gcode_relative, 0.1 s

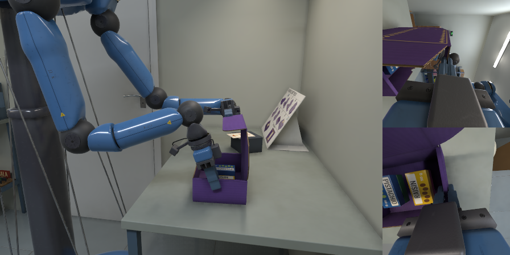R 536 -164 63, 34 -1 -94, -3 -100 0, 13. L 582 56 223, -3 -100 0, -17 1 99, 2. Base. Camera 528 -884 412, -9 97 -24, 100 9 0

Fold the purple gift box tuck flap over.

T1 G91 G1 X0.0 Y0.0 Z0.0 A0.0 B0.0 C0.0 S8.3
T2 G91 G1 X2.7 Y0.7 Z-6.0 A-0.5 B-6.7 C0.0 S0.0
